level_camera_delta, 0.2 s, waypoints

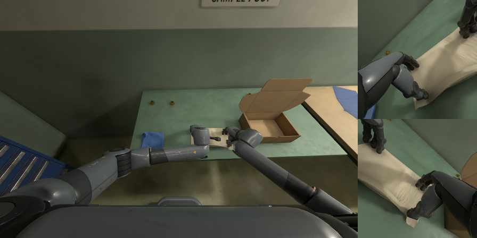R 301 667 361, -1 100 -2, -3 2 100, 70, tips 17 3 123, 28 90 124, 6 90 124, -16 88 121. L 116 667 374, 0 100 -2, 2 -2 -100, 77, tips 17 -2 124, 28 -93 125, 6 -97 124, -17 -93 121. Base. Head 0 52. Camera 685, 0 79 62, 100 0 0

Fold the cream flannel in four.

R501500495500500500508t500496501i501504501m500509500r499506500 L500500496500500500512t500508500i501494500m500491500r499493500
